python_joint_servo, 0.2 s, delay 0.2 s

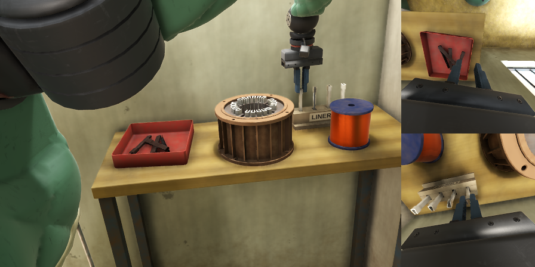R joints -59 138 23 85 124 -51 3, 850 -506 123, 0 1 -100, -23 97 1, 11. L joints 100 31 -105 120 -88 77 -93, 616 6 208, 0 0 -100, 0 100 0, 30. Torso joints 858. Base. Camera -243 -417 492, 89 19 -42, 17 -98 -10
right.servo_j([-1.035, 2.413, 0.395, 1.480, 2.170, -0.885, 0.059])
right.gripper.move(0.011)
left.servo_j([1.745, 0.549, -1.832, 2.101, -1.533, 1.351, -1.617])
left.gripper.move(0.030)
torso.move(0.858)
base.move(0.000, 0.000, 0.000)

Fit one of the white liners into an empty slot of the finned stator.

right.servo_j([-1.017, 2.410, 0.394, 1.488, 2.166, -0.891, 0.063])
right.gripper.move(0.008)
